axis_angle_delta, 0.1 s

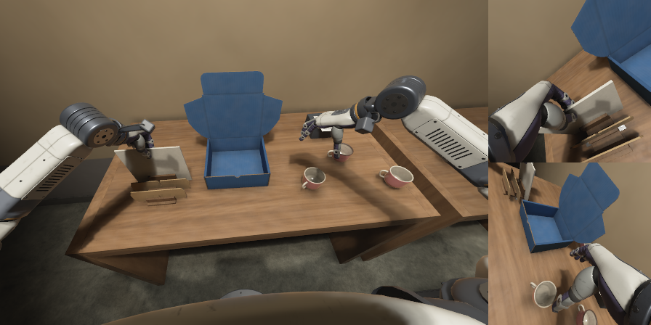R 500 -281 992, 0 0 -100, 77 64 0, 96, tips 15 -12 123, 21 106 124, 4 106 125, -13 107 122, -28 104 102. L 563 263 951, 0 -1 -100, -100 0 0, 1, tips 15 -38 125, 24 -53 126, 6 -54 125, -10 -40 64, -21 -39 58. Base. Camera 127 -8 1378, 65 -7 -76, -10 -99 0

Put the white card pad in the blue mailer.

right position: 0.0 0.0 0.0; thumb: 0.0 0.0 0.0; ring: 0.0 0.0 0.0
left position: 0.0 0.0 0.0; gripper: 0.0; thumb: 0.2 -1.7 -0.7; index: -0.3 1.1 -0.4; middle: -0.1 0.6 -0.4; ring: 0.0 0.0 -0.3; little: 0.1 -0.1 -0.3
base: 0.0 0.0 0.0
